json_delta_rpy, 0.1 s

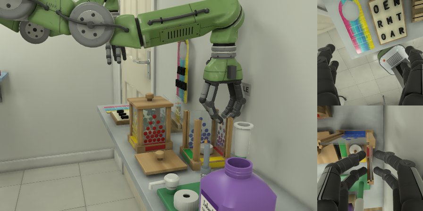R 545 -555 121, 3 -2 -100, 88 -48 4, 15, tips 18 -15 146, 18 16 146, -18 14 146, -18 -14 146. L 617 -2 219, 6 -8 -99, -71 -70 1, 126, tips 18 74 147, 18 -74 147, -18 -74 147, -18 74 147. Camera -69 -959 333, 67 70 -25, 72 -69 1

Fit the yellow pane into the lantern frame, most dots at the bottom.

{"right": {"position": {"x": -0.5, "y": 2.8, "z": 9.5}, "grip": 0.10}}
